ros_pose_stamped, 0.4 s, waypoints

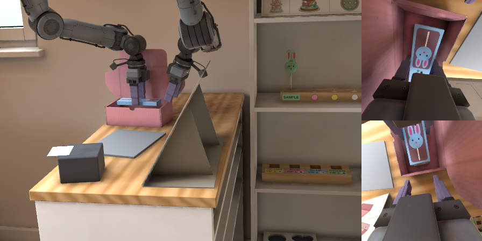R 397 -134 107, 2 38 -93, 100 -6 0, 60. L 407 0 88, -1 0 -100, -100 4 1, 54. Base. Camera -1338 -641 534, 93 25 -28, 25 -97 -5
right_pose: {position: {x: 0.3973, y: -0.1344, z: 0.1070}, orientation: {x: -0.713, y: -0.675, z: -0.141, w: 0.131}}
right_gripper: {position: 0.0602}
left_pose: {position: {x: 0.4070, y: 0.0000, z: 0.0876}, orientation: {x: 0.693, y: -0.721, z: -0.003, w: 0.002}}
left_gripper: {position: 0.0540}
base: {forward: 0.0000, left: 0.0000, turn_left: 0.000}

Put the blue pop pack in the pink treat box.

right_pose: {position: {x: 0.3961, y: -0.1348, z: 0.1066}, orientation: {x: -0.713, y: -0.675, z: -0.140, w: 0.132}}
left_pose: {position: {x: 0.4070, y: 0.0012, z: 0.0487}, orientation: {x: 0.696, y: -0.718, z: 0.001, w: 0.002}}
left_gripper: {position: 0.0520}
